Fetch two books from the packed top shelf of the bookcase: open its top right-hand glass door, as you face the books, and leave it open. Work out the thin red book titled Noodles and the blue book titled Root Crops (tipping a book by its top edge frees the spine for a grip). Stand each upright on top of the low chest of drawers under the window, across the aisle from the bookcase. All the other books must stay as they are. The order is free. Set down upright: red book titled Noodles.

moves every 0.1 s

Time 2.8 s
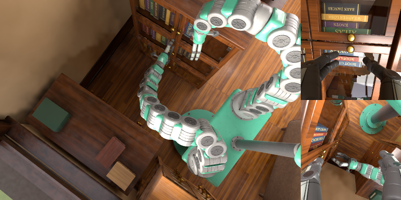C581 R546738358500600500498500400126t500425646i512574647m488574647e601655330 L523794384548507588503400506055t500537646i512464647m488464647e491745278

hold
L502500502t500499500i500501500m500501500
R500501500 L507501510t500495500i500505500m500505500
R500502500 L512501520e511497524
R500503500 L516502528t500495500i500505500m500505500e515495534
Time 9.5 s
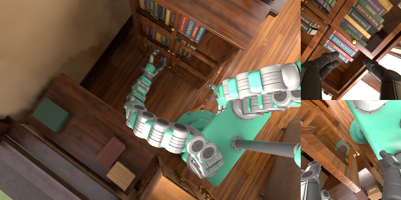C581 R576759291499600501534501406126t500425645i512574647m488574647e630658297 L505793365549509587450421537054t500537645i512465646m488465646e476736266

R506489495 L507498504495500489500
R496478503 L508499505495501489500
R489469513501501499500 L508499505495501489500
R486466522503501498500 L508499505495500489500
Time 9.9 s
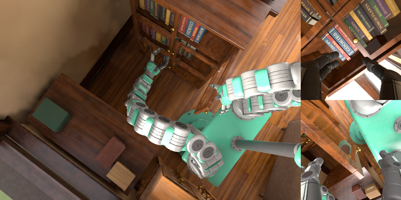C581 R576751292500600501535501406126t500425645i512574647m488574647e633655298 L509792367551508586438434543054t500537645i512465646m488465646e477736270

R481474534506502498500 L509499505495500488500
R481487544508503497500 L509499505495501488500
R481494550510503497500e473497500 L508498505495501488500
R483498551510503497500e471498499 L509498505495501489500
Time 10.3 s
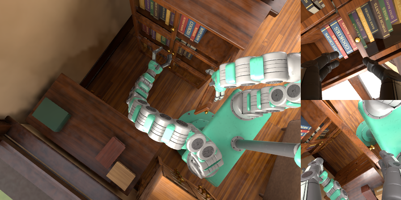C581 R568743310504599511532509406126t500425645i512574647m488574647e624652300 L512792370552505585428449547054t500537645i512465646m488465646e478737273

R483498551511503497500 L509498505496501489500
R483500551512503496500 L509498505496501488500
R484506550513504496500 L509498504495501488500
R485511549515505496500 L508498504495500489500
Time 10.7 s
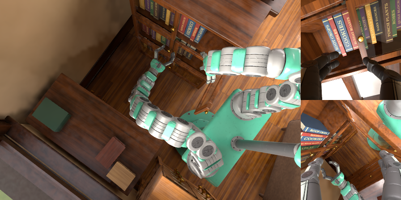C581 R560743331510596526528522407126t500425645i512574647m488574647e610652301 L517791372554501584421466551054t500537645i512465646m488465646e480738277

R488518546517505495500 L508498505495500489500
R490524541518505495500 L509499505495501489500
R493529535518505495500 L509499505495501489500
R494532532518505495500 L508499505495501489500
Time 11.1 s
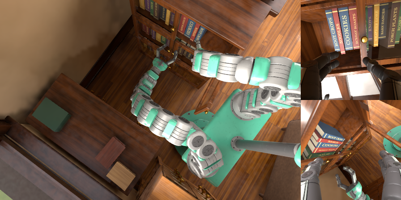C581 R556753350520586547524542413126t500425645i512574647m488574647e591660294 L520790374555498584417484554054t500537645i512465646m488465646e482739280

R495532530518505494500 L508499504496501490500
R494533530518505495500 L507499503497500491500
R496533530518505495500 L505499502498500493500
R495533530517505495500 L504500502498500495500
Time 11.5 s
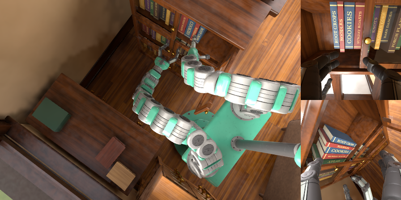C581 R553766363531569565521562425126t500425645i512574647m488574647e568677286 L523790375555495583416498555054t500537645i512465646m488465646e483741282

R496532529516505495500
R496531527515504495500
R497524522513503496500
R498517516509502498500
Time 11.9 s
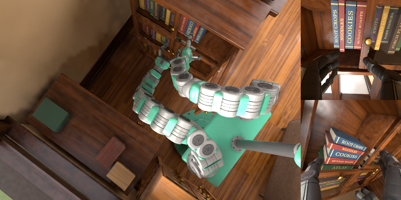C581 R552778374541550576521576438126t500425645i512574647m488574647e549699283 L523790376555495584416500555054t500537645i512465646m488465646e483741282

R499509508504501499500
hold
R500500501
hold
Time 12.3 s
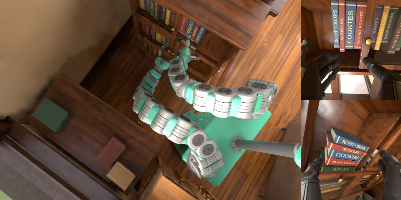C581 R551780376542547577522578441126t500425645i512574647m488574647e547704284 L523790376555495584416500555054t500537645i512465646m488465646e483741282

R500500500
hold
R503500505
R509501514
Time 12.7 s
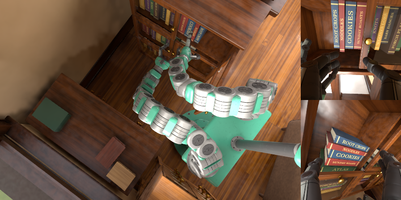C581 R552780378542547577522578441126t500425645i512574647m488574647e547704284 L523790376555495584416500555054t500537645i512465646m488465646e483741282

R516502524
R522503532
R524504536e503509522
R524503536e503509522
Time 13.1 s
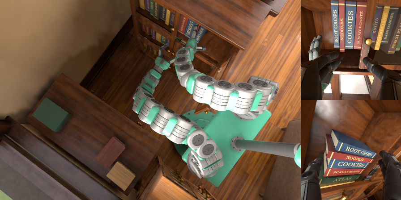C581 R561782392543547577521578441126t500425645i512574647m488574647e548706293 L523790376555495584416500555054t500537645i512465646m488465646e483741282

R520504532e503507522
R517505526e502507520
R512506520e501508515
R508508513e499509510
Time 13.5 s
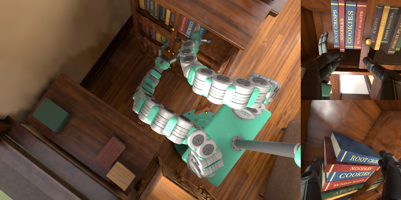C581 R568784403542548577521578441126t500425645i512574647m488574647e548709302 L523790376555495584416500555054t500537645i512465646m488465646e483741282

R505510506e497510505
R502512502e496511502
R500510501e497508501
Re498503502
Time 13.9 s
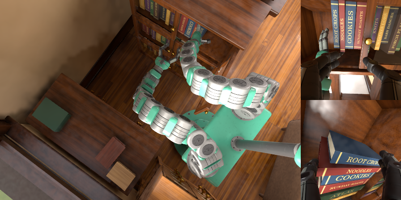C581 R568787404542546578522579442126t500417641i512574647m488574647e547713303 L523790376555495584416500555054t500537645i512465646m488465646e484741282

R500503499t500510505
R499502495497498499500t500513506
R498500492496497498500t500514507
R497499491495497497500t500516508
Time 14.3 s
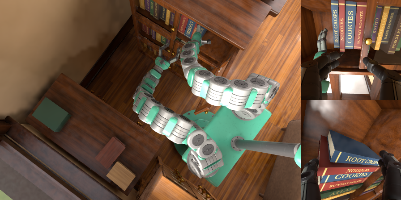C581 R568787402541547578524577441126t500417642i512574647m488574647e548712301 L524790376555495584416500555054t500537645i512465646m488465646e483741282

R496500490495497497500t500517508
R495500490495496497500t500519508
R495500489494495497500t500520508
R495500488493495497500t500521507
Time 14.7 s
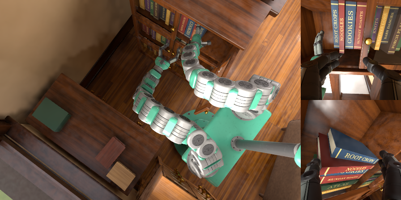C581 R567785398538550578529573438126t500419643i512574647m488574647e550708298 L523790376555495584416500555054t500537645i512465646m488465646e483741282

R495500486492495497500t500521507
R494500485491495497500t500522507
R493500484490494496500t500522507 L505497502
R493500484490493496500t500523507 L514493505500501500500
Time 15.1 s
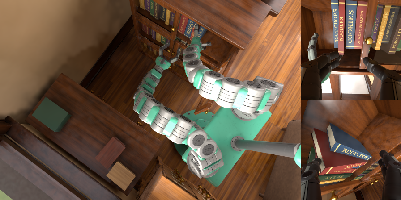C581 R564783391534556576537566435126t500422644i512574647m488574647e554700296 L525789376555495583416500555054t500537645i512465646m488465646e484740282

R494501484489493497500 L524489509501502499500
R494502484489494497500t500522506 L533485513
R495503485489494496500 L536485516501501500500
R496503486489494496500t500521506 L534488520500501500500
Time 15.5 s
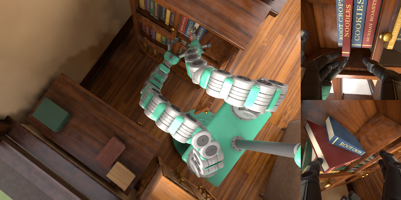C581 R561782384528563572546557432126t500425645i512574647m488574647e559692296 L539783383557493582418500557054t500537645i512465646m488465646e492737287

R496504487489494497500 L530493524500501500500
R497504488489495497500 L527496526
R499504492491497497500 L524499527
R500505497494499498500t500518505 L523500528
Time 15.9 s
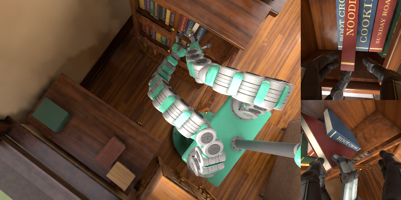C581 R560782380524569568552550431126t500427646i512574647m488574647e564686297 L550781394558493581418500558054t500537645i512465646m488465646e502736297

Rt500517505 L521500526
Rt500516505 L517499523
L513499519
Rt500515505 L510500515
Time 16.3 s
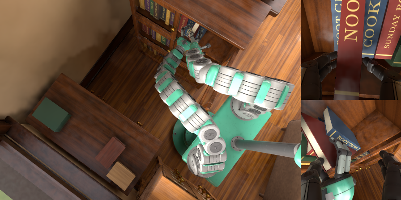C581 R559782380524569568552550431126t500427646i512574647m488574647e565686297 L557781404558493581418500558054t500537645i512465646m488465646e511737306

L507500510
Rt500514504
hold
Rt500514504
hold
Rt500514504 Lt500496500i500505500m500505500
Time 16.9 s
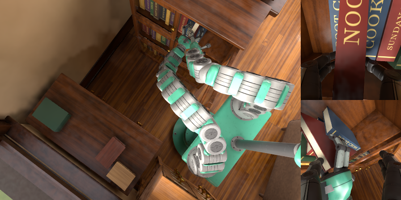C581 R559782380524569568552550431126t500426646i512574647m488574647e565686298 L558781406557493582418500557054t500537645i512465646m488465646e513738308

R503504500t500513504
R502503500 Lt500496500
Lt500496500i500504500m500505500
Rt500512504 Lt500496500i500504500m500504500
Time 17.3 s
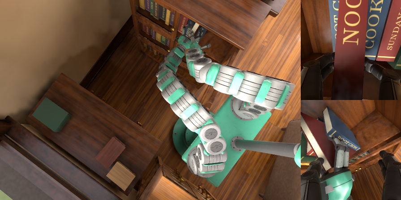C581 R559782380524569568552550430126t500427646i512574647m488574647e565685298 L558781406557493582418500557045t500532645i512470646m488470646e513738308

Lt500496500i500504500m500504500
R502503500t500511504 Lt500496500i500504500m500504500
L500499500t500496500i500504500m500504500
Lt500496500i500504500m500504500
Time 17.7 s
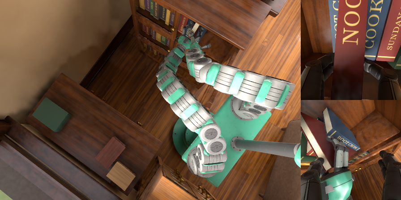C581 R560782380524570568552550430126t500427646i512574647m488574647e565685298 L558781405557493582418500557036t500528645i512474646m488475646e513738308

Rt500510503 Lt500496500i500504500m500504500
R501498497t500510503 Lt500496500i500504500m500504500
R500490490t500509503 Lt500496500i500504500m500504500
R499482480t500506502 Lt500496500i500504500m500499500
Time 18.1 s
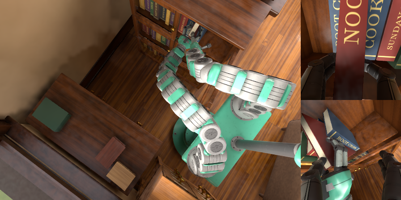C581 R560780378525570567552549430123t500434649i512574647m488574647e567683298 L558781406557493582418500557027t500523645i512478646m488479646e513737307

R497475468t500495499 Lt500501500i500504500
R499468465t500491497 L498498498i500501500
R501463469t500491497 L495494493499500500500t500488496i500509497m500510497
R503465477 L491492487498500501500t500475489i500517493m500521493
